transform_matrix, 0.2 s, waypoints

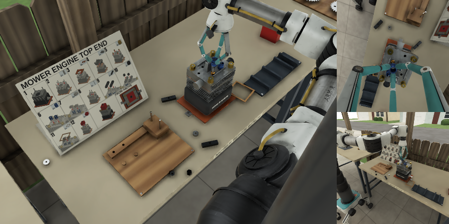R 419 -646 259, 1 -2 -100, 94 -33 2, 17, tips 0 -14 199, 13 7 199, -14 8 199. Base. Camera 8 103 1024, 40 -48 -79, -77 -64 0
matrix: 0.327 0.945 0.010 0.419 0.945 -0.327 -0.023 -0.646 -0.018 0.017 -1.000 0.259; gripper: 0.017; thumb: 0.000 -0.014 0.199; index: 0.013 0.007 0.199; middle: -0.014 0.008 0.199
base: 0.000 0.000 0.000

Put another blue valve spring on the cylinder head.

matrix: 0.327 0.945 0.010 0.419 0.945 -0.327 -0.023 -0.645 -0.018 0.017 -1.000 0.253; gripper: 0.002; thumb: 0.000 -0.006 0.196; index: 0.002 0.002 0.195; middle: -0.003 0.002 0.196
